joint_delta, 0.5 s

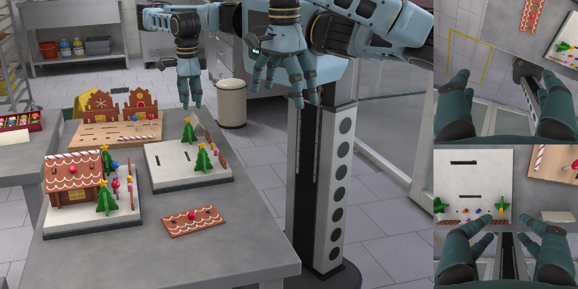R joints 92 48 -87 136 -87 92 17, 319 -118 158, 1 -1 -100, -33 -94 1, 42, tips 18 -29 131, 19 29 131, -19 29 131, -19 -29 131. L joints 110 80 -80 120 -71 114 -45, 358 329 300, 0 0 -100, 0 -100 0, 112, tips 19 66 131, 19 -66 131, -19 -66 131, -19 66 131. Torso joints 672. Base. Camera 916 945 563, -49 -77 -41, -83 56 -4

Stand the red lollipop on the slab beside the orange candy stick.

R476758514514491505219501t500500501i500501500m500500500r500500500 B500500500
